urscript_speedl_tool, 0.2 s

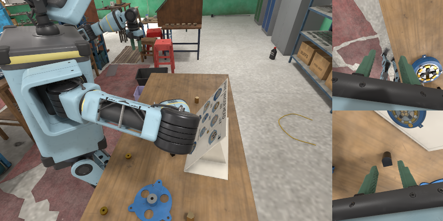R -16 674 586, 0 100 0, 51 0 -86, 42. L -222 427 1224, 0 100 -1, 79 0 -61, 50. Base. Camera 745, -4 62 79, 100 6 0

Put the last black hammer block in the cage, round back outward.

speedl(in_tool([0.002, -0.003, 0.060, 0.00, 0.00, 0.00]), a=5) # right
rq_move(157) # right
speedl(in_tool([0.000, 0.000, 0.000, 0.00, 0.00, 0.00]), a=5) # left
rq_move(139) # left
set_base([0.000, 0.000, 0.00])
